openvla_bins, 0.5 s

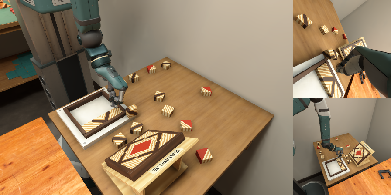R -112 24 699, -16 87 46, 84 37 -41, 0, tips 15 40 125, 17 51 126, 6 44 72. Base. Camera 575, 0 -75 -67

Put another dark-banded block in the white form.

167 122 138 173 203 138 44 128 115 129 127 143 128 128 128 130 128 128 128
